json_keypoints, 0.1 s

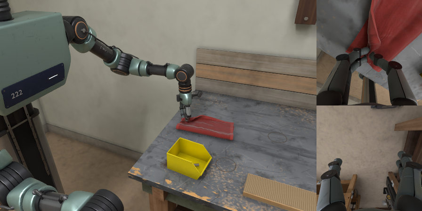R 544 -237 829, 0 0 -100, 0 100 0, 126, tips 0 -75 146, 12 74 147, -12 74 147. L 438 504 816, 5 1 -100, 62 -78 3, 0, tips 0 7 145, 12 -7 146, -12 -8 146. Camera 800 -453 1478, -41 76 -50, 89 45 -4
{"right": {"points": [544.1, -236.5, 948.6, 543.8, -309.7, 828.7, 543.9, -163.6, 828.4], "thumb": [0.0, -74.9, 145.6], "index": [11.5, 73.6, 146.7], "middle": [-11.5, 73.6, 146.7]}, "left": {"points": [431.9, 503.2, 935.7, 444.3, 496.1, 816.1, 431.8, 511.7, 815.6], "thumb": [0.0, 6.7, 144.7], "index": [11.5, -7.5, 145.6], "middle": [-11.5, -8.4, 146.2]}}

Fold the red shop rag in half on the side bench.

{"right": {"points": [544.4, -237.1, 948.4, 544.3, -310.3, 828.5, 544.3, -164.2, 828.3]}, "left": {"points": [429.3, 508.3, 932.8, 441.8, 501.2, 813.2, 429.1, 516.7, 812.7], "thumb": [0.0, -15.2, 131.7], "index": [11.5, 8.5, 137.5], "middle": [-11.5, 9.2, 137.8]}}
